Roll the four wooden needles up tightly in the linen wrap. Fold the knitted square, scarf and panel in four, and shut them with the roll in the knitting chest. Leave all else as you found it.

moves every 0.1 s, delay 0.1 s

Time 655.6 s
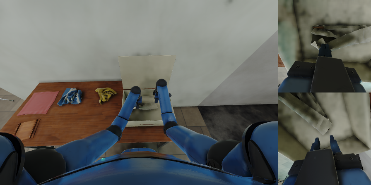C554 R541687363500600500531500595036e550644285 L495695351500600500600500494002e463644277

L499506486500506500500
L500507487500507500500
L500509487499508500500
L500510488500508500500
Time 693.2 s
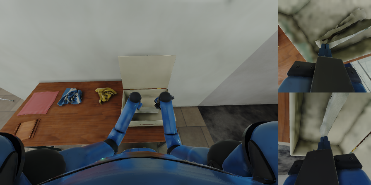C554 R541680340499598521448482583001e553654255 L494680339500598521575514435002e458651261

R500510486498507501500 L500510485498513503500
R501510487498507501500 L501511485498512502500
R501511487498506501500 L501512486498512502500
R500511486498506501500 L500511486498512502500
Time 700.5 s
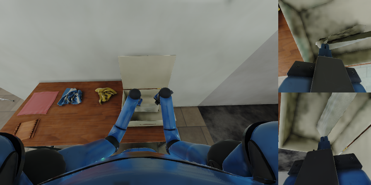C554 R541675348499597524433481572001e552652262 L494675346500597524592510462002e460649266

hold
hold
hold
hold
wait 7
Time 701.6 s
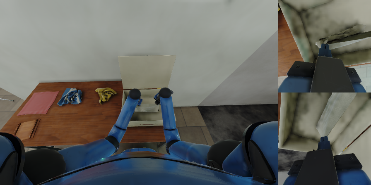C554 R541675348499597524433481572001e552652262 L494675346500597524592510462002e460649266

hold
hold
hold
hold
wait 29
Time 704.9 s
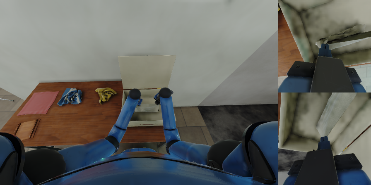C554 R541675348499597524433481572001e552652262 L494675346500597524592510462002e460649266

hold
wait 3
R499500503500502500500 L500500503500498500500
R499501506500504501500 L500501506500496499500
R500502510500507502500 L499502510500495499500
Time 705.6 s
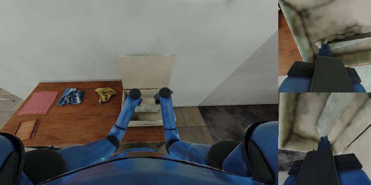C554 R540676349499597524435481574001e551652264 L494676347499597524593509465002e461649267

R500503513499510502500 L499503513499494499500
R500503515499511502500 L499503515499493498500
R499504516499512503500 L500503517499492498500
R499505516499512503500 L500505517500492498500
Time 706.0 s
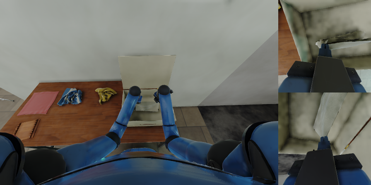C554 R540677356499597523449480584001e551651269 L494677354499597523597507475002e462647272

R500506516500511503500 L499506516500493498500
R500508515500511502500 L499508515500494498500
R499509515500510502500 L499508515500494499500
R499509515500510502500 L499509514500494499500
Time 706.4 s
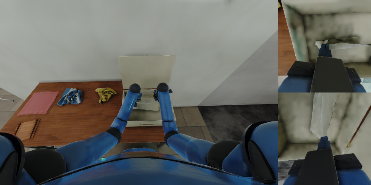C554 R540681363499598522465479591001e550649275 L493681361499598522599504485002e463644277

R500510514501510502500 L500509514501495499500
R500511513501509502500 L500511513501495499500
R500511512500508502500 L499511512500494498500
R500512511500507502500 L499512511500494498500
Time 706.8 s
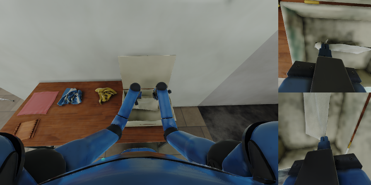C554 R540686369500598522478478595001e550647279 L493686367499597522600502493002e464642281

R500513511500506502500 L500513511500495499500
R500513511500506502500 L500513511501495499500
R500514511500507501500 L500514511501495499500
R499514510501506501500 L500514510500496499500
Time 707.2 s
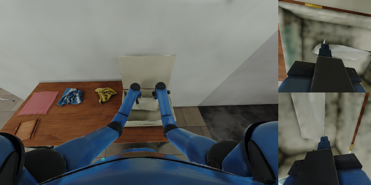C554 R540692374499598522489478597001e550646282 L493692372499597523600501501002e464640284

R499514509501505501500 L499514509500497499500
R500515507500503501500 L499515507500498499500
R500516506500502501500 L500516506
R500516506500502500500 L500516506
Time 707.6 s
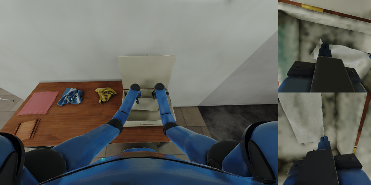C554 R540699377499598522494478597001e550644285 L493699376499597522600500504002e465638288

R500516505500502500500 L500516505
R500516504 L500516505
R500516504 L500516504
R500515503 L500515502
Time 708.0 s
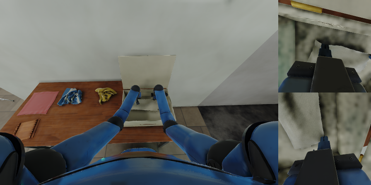C554 R540707379499598522496478597001e549643287 L493707378499597522600500504002e466636291

R500514501 L500514501
R500511500 L500511501
R500507500501501500500 L500507500
R500504499 L500503499
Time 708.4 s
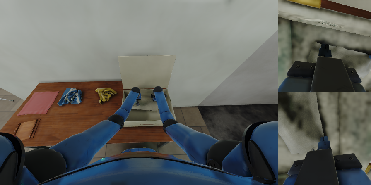C554 R540712380499597522496478597001e549643288 L493712378499597522600500504002e466634292

R500501499500500500500
hold
L500500500
hold
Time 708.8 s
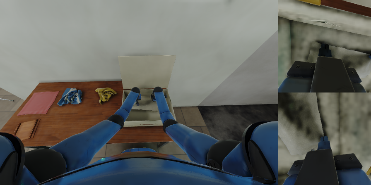C554 R540712380499597522496478597001e549643288 L493712378499597522600500504002e466635292

hold
hold
hold
hold
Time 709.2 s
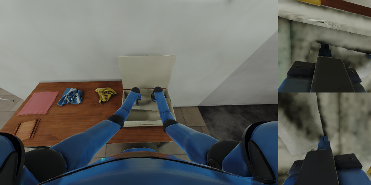C554 R540712380499597522496478597001e549643288 L493712378499597522600500504002e466634292

hold
hold
hold
hold
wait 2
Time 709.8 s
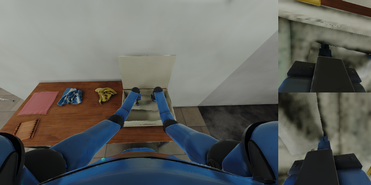C554 R540712380499597522496478597001e549643288 L493712378499597522600500504002e466634292

hold
hold
hold
hold
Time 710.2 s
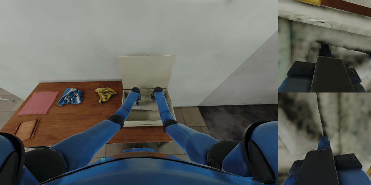C554 R540712380499597522496478597001e549643288 L493712378499597522600500504002e466634292

hold
hold
hold
hold
hold
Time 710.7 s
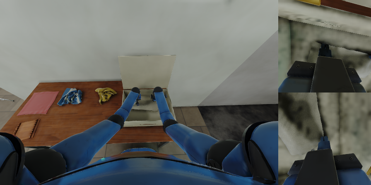C554 R540712380499597522496478597001e549643288 L493712378499597522600500504002e466634292

hold
hold
hold
hold
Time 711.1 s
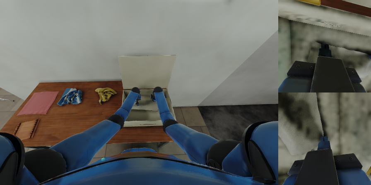C554 R540712380499597522496478597001e549643288 L493712378499597522600500504002e466634292

hold
hold
hold
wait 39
R500500501501500500500
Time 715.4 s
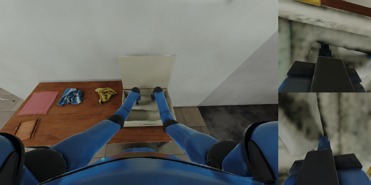C554 R540712380499597522496478597001e549643288 L493712378499597522600500504002e466634292

R499500502502500500500
R499500502503500500500 L500500500
R500499503504500500500 L500500500501500500500
R500499504505500501500
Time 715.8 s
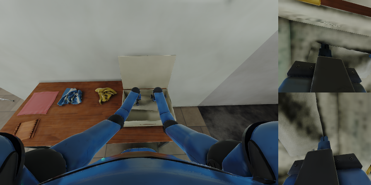C554 R539712381499596526496474596001e549643287 L493712378499597523600500504002e466635292

R499499505506500501500 L500500500
R499500504506500500500
R499500504505500500500
R500500505505500500500 L500500501
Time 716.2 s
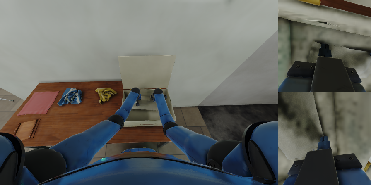C554 R539712383499594534496466594001e549645284 L493712378499597523600500504002e466635292

R500499505506500500500 L500500501501500500500
R499500504506500500500 L500500500
R499500503505500500500
R500499502503500500500 L500500500
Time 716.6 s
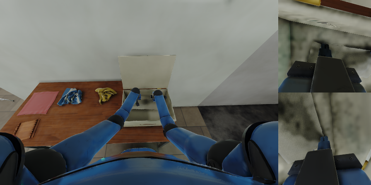C554 R539712385499591542496458591001e550646282 L493712379499597524600500504002e466635292

R500499502502500500500
hold
R500500501501500500500
hold
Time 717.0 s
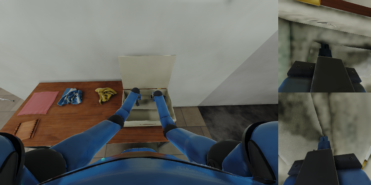C554 R539712385499590543496457590001e550646282 L493712379499597524600500504002e466635292

hold
hold
hold
hold
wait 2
